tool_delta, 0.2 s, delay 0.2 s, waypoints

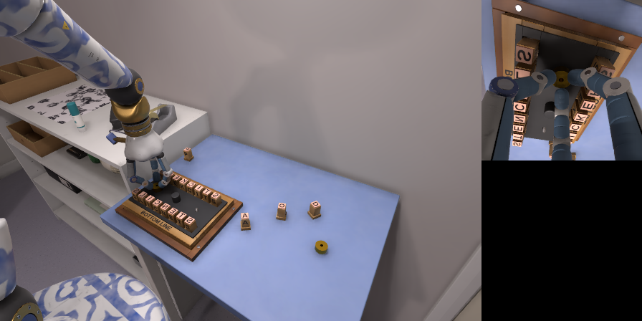R -242 445 527, 1 100 0, 76 0 65, 17, tips 0 -16 146, 14 8 146, -14 8 147. Base. Camera 510, -3 60 80, 100 6 0

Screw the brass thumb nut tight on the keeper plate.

R500500500500500394501t500500501i499500500m500500500 B500500500
